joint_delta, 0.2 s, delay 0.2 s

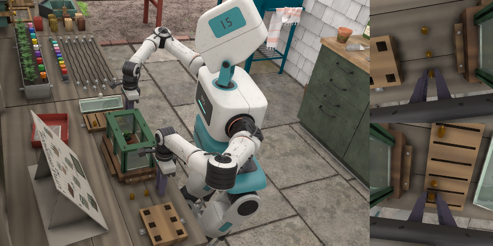R joints 112 56 -112 116 -80 82 -132, 405 -251 39, 0 0 -100, 16 -99 0, 27. L joints 114 52 -116 131 -83 76 -96, 339 201 17, 0 0 -100, 16 -99 0, 19. Torso joints 299. Base. Camera 614 1207 1079, -26 -77 -58, -96 24 11

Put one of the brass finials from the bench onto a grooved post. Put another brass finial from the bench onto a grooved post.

R509501508499510512499473 L512504512501517513497481 B500500500
